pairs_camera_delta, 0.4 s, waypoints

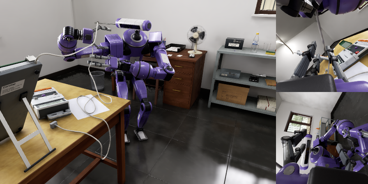R -202 -357 1342, 94 5 33, -17 92 35, 108. L -298 -198 1297, -84 -6 -53, -53 20 82, 30. Camera 1376, 1 -92 -40

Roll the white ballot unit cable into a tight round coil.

R: position x=+0 y=+0 z=+0 rotation rx=-0.1 ry=+0.3 rz=+0.8 grip=+1 | L: position x=-9 y=-1 z=-6 rotation rx=+0.1 ry=-0.1 rz=+0.0 grip=+1
